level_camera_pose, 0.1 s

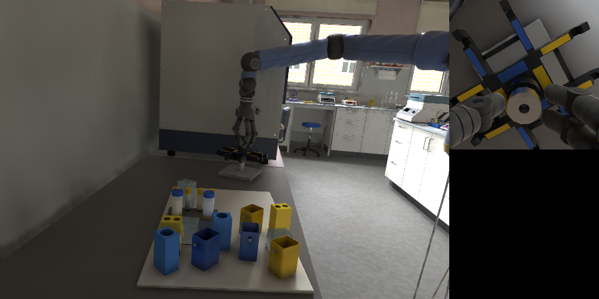R 105 305 1436, 0 100 -1, 53 0 -85, 40, tips 0 -32 176, 15 31 178, -15 30 178. Base. Camera 463, 2 24 97, 100 -7 0
R526576609500600499553500415040t500500500i500500500m500500500 B500500500

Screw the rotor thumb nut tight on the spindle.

R527576609500600500584500445040
